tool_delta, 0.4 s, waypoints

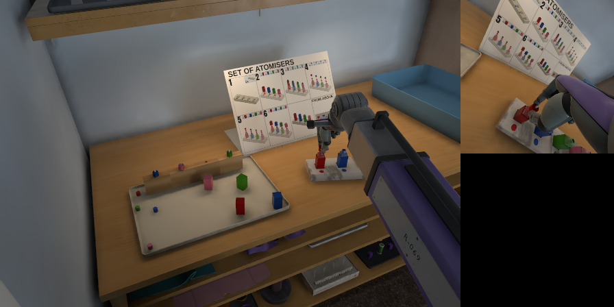R 253 563 821, 1 100 5, -3 -5 100, 0, tips 15 35 121, 16 63 122, 7 33 70, -8 29 64, -17 31 57. Base. Camera 1466, -3 57 82, 100 5 0

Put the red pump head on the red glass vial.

R500500503t501509497i501491498m500500501r500500500l501500501 B500500500
